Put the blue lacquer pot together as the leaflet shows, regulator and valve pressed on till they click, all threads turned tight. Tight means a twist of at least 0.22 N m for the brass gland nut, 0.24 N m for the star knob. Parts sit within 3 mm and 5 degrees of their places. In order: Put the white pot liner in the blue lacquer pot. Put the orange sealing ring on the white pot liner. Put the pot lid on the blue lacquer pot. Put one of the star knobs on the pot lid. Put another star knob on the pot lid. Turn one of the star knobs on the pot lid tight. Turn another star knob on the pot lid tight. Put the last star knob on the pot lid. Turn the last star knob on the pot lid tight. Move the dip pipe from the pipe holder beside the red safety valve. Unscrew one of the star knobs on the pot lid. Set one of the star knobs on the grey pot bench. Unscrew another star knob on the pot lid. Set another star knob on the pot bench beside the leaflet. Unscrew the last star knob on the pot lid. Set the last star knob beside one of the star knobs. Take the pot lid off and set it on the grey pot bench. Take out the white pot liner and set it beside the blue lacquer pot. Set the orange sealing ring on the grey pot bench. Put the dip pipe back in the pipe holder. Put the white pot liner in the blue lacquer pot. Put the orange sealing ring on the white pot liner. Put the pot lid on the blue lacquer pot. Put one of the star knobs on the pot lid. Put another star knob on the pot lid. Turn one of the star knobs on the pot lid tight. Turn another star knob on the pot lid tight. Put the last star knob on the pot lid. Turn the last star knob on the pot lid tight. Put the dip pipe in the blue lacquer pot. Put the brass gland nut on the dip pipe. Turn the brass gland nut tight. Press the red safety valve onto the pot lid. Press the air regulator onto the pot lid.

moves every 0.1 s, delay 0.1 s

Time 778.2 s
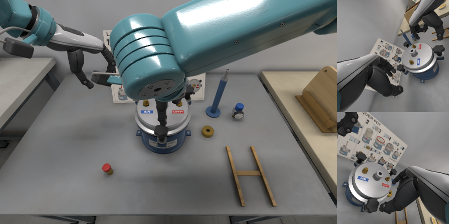C550 R503569316500600500539500592041t515506624i515582625m506543574e565505297 L454560330500600500430500429042t515482625i521425625m504425625e378531275 E500550

R536489535500487500500t500513500i500488500
R536489535500487500500t500511500i500495500
R537490535500487499500t500509500i500495500
R537490535500486499500t500502500i500494499
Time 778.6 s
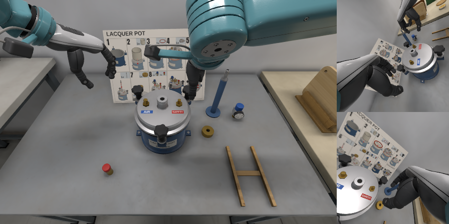C550 R519565331500600500520500598023t515520624i515572625m506543574e586508292 L454560330500600500430500429042t515482625i521425625m504425625e378531275 E500550

R537490534500486500500t500498500i500499500
R536489534500487500500t500503500i500499500
R537489535500487500500t501512498i501490498m500500499
R536489535501486500500t500501500i499500500m500501500
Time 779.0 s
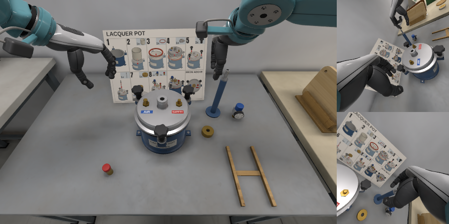C550 R536560347500600499498501600012t516526624i516564624m506543573e599513287 L454560330500600500430500429042t515482625i521425625m504425625e378531275 E500550

R533494531501487500500t500501500i500502500m500500501
R528499527500489500500m500500501
R520506519500493499500
R512513511501496499500
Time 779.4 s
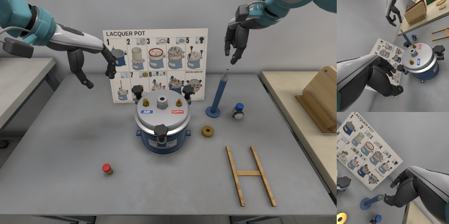C550 R547560357501600499484501599017t515524624i516569625m506544574e604517284 L454560330500600500430500429042t515482625i521425625m504425625e378531275 E500550

R505518505501498500500
R502518501e502505500
R500513500
hold
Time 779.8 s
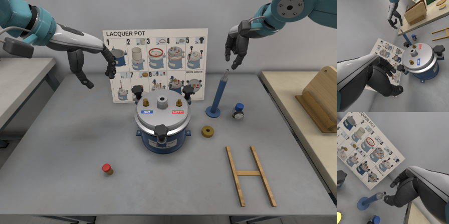C550 R547566358501600500483500599017t515525624i516569625m506544574e605520284 L454560331500600500430500429042t515482625i521425625m504425625e378531275 E500550

hold
hold
hold
R500506500t500504500i500498500
R500513500i500497500
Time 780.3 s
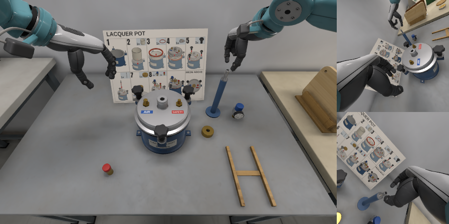C550 R547569358501600500483500599015t515526624i516568625m506544574e606520285 L454561331500600500430500429042t515482625i521425625m504425625e378531275 E500550

R500517500
R500517500500499500500t500501500i499500500
R500517499t500508498i500493498m500500499
R500515500t500501500i500499500m500501500
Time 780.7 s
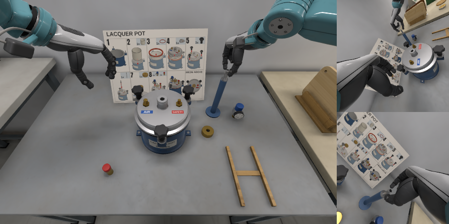C550 R547575358501600500483500598010t515529624i515566625m506543574e606524285 L454561331500600500430500429042t515482625i521425625m504425625e378531275 E500550

R499509500t500505499i501495499m500500499
Rt501512497i502488497m500500497
R500500500t500499500i500502500m500500501
Rt500505499i500496499m500500499
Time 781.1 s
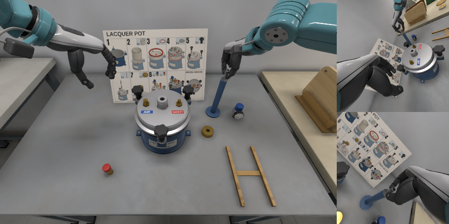C550 R547577358500600500483500598001t516536623i517560624m506544572e606525285 L454560331500600500430500429042t515482625i521425625m504425625e378531275 E500550

Rt499492502i498506502m500500502
hold
hold
Rt500497500i500501500
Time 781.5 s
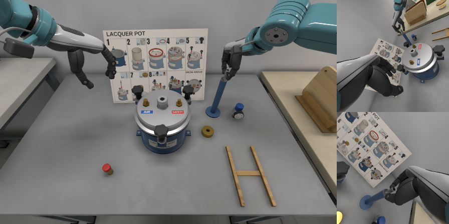C550 R547577358500600500483500598010t515529625i515565625m506544574e606525285 L454561331500600500430500429042t515482625i521425625m504425625e378531275 E500550

Rt500505500i500497500
Rt501507500i501495500
R501500500t500506500
Rt500505500i501494500
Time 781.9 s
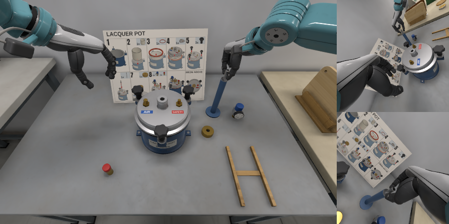C550 R547577358500600500483500598003t515534625i516561626m506544574e606525285 L454561331500600500430500429042t515482625i521425625m504425625e378531275 E500550

Rt500505500i500495500
Rt500505500i500499500
Rt500504498i500495498
Rt501509496i502489496m500500497
